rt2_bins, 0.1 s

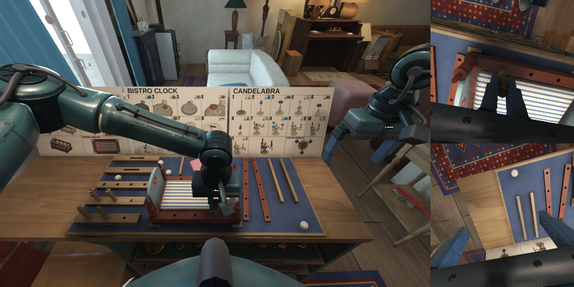R 401 -331 265, 0 -1 -100, 2 100 -1, 110. L 357 -2 123, 0 0 -100, 0 100 0, 13. Base. Head 0 41. Camera 113 0 562, 75 0 -66, 0 -100 0

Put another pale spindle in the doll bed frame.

0 128 128 128 128 128 128 0 128 128 127 128 128 128 255 128 128 128 128 128
